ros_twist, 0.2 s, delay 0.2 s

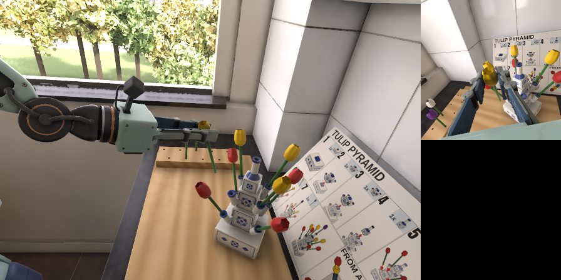R 604 -44 1224, 96 11 -24, 12 -99 3, 26. Base. Camera 447 -464 1468, 33 80 -51, 94 -34 8

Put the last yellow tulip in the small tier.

twist: {linear: {x: 0.003, y: -0.088, z: -0.005}, angular: {x: 0.01, y: -0.08, z: -0.14}}
gripper: {position: 0.018}
cmd_vel: {linear: {x: 0.000, y: 0.000}, angular: {z: 0.00}}
